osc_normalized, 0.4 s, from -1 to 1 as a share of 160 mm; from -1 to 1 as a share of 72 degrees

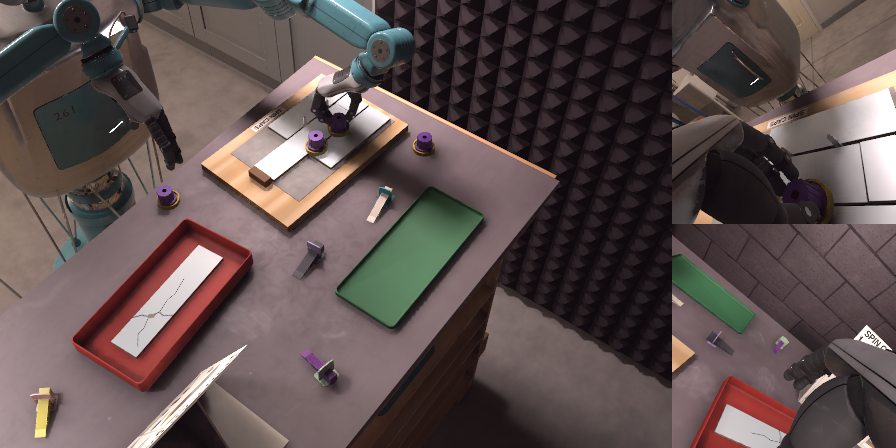R 509 -27 249, 0 0 -100, 100 0 0, 96, tips 15 -12 123, 21 106 124, 4 106 125. L 547 353 68, 0 -1 -100, 79 61 0, 24, tips 23 -27 124, 24 -67 125, 5 -63 125. Base. Camera 1367 -392 1130, -46 41 -79, 69 72 -3

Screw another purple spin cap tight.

[0.000, 0.000, 0.000, 0.000, 0.000, 0.000, -1.00, 0.000, 0.000, 0.000, 0.000, 0.000, 0.000, 0.000, 0.000, 0.000, -0.133, -0.389, 0.091, 0.002, 0.000, 0.174, -0.01, -0.033, 0.083, 0.002, 0.000, -0.081, 0.000, 0.005, -0.102, 0.002, 0.000, 0.000, 0.000]
